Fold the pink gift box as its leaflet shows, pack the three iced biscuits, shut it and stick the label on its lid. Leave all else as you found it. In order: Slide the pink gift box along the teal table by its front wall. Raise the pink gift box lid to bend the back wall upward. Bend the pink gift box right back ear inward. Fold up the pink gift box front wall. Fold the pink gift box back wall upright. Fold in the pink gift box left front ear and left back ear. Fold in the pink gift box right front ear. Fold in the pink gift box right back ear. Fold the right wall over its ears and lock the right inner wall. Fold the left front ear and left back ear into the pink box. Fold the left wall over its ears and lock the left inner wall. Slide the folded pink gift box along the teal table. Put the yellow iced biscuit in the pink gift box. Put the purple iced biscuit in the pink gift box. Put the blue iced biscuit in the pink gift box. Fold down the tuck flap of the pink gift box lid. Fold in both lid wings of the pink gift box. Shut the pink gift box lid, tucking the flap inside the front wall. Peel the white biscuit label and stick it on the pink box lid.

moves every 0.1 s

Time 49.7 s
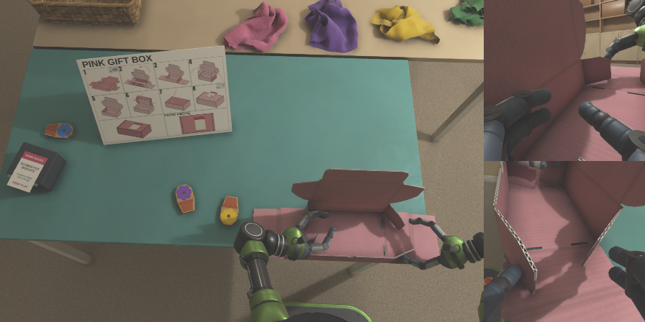C569 R623816310420547537527473592092t500445645i512554647m488554646e636741241 L562807320585514551548523415028t500524645i512478646m488479647e519742241

R486502508496497503500i500497500m500497500
R473503515492493506500t500501500i500495500m500494500
R464503516491489507500t500501500i500495500 Lt500500501
R463503510493487506500t500500501i500495500m500495500 Lm500500499
R462503504494486506500t500507500 L499506498
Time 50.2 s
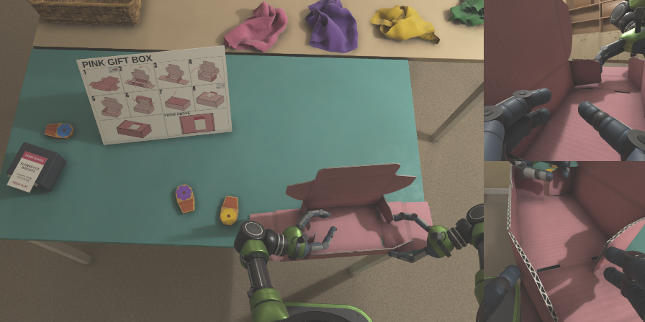C569 R612817314413544522516484597087t500444646i512549646m488548646e639739252 L562807320585514551547523415028t500523646i512478646m488478646e519742241

R461502501494487506500
R462501499495491505500t500508500i500497500m500497500
R464500498t500508500i500494500m500494500
R470500497t500509500i500492500m500493500 Lm500500501
R476500497t500510500i500493500m500493500 Lt500501499
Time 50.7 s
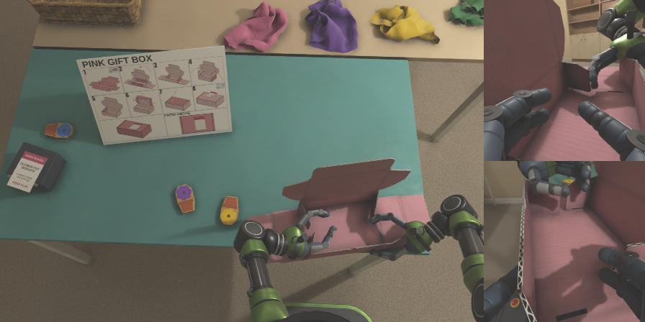C569 R597817313409540510507490599069t500456645i512542646m488542646e637737261 L562807320585514551547523415029t500523646i512478646m488477646e519742241

R486500499t500511499i500492500m500492500
R493500501t500511499i500491500m500491500
R499500505i500492499m500492499 Lm500502500
R503500507t500489500i500510500m500510500
R515499506501501499500t500485500
